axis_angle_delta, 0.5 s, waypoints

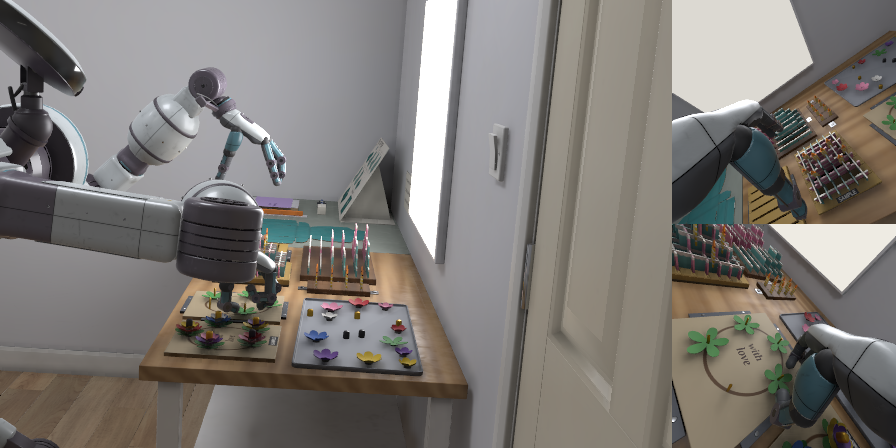R 561 200 17, 0 0 -100, 82 58 0, 24, tips 24 27 134, 25 89 135, 9 54 92. L 501 623 241, 0 0 -100, -100 0 0, 119, tips 21 14 152, 30 -130 154, 6 -130 154. Camera 742 -1548 538, -1 98 -18, 100 2 7

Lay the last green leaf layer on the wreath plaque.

right position: 5.2 -2.1 3.1; rotation: -0.01 -0.13 0.99 0.5; gripper: 2.4; thumb: 0.0 0.1 0.0; index: 0.0 -0.1 0.0
left position: 0.0 0.0 0.1
